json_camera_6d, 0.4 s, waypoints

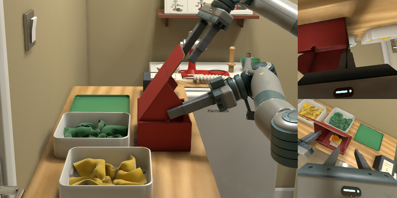R 119 -133 1514, -57 82 8, -34 -32 89, 60. L 64 37 1338, -93 36 9, 2 29 -96, 2. Base. Camera 544, 1 -95 -30
{"right": {"position": [0.119, -0.133, 1.514], "rotation": [-0.751, -0.475, -0.458, -0.337, -0.319, 0.886], "gripper": 0.060}, "left": {"position": [0.064, 0.037, 1.338], "rotation": [0.369, 0.886, 0.280, 0.018, 0.295, -0.955], "gripper": 0.002}, "base": [0.000, 0.000, 0.000]}

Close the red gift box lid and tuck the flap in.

{"right": {"position": [0.092, -0.179, 1.476], "rotation": [-0.576, -0.208, -0.790, -0.765, -0.203, 0.611], "gripper": 0.086}, "left": {"position": [0.063, 0.038, 1.337], "rotation": [0.367, 0.886, 0.282, 0.017, 0.297, -0.955], "gripper": 0.000}, "base": [0.000, 0.000, 0.000]}
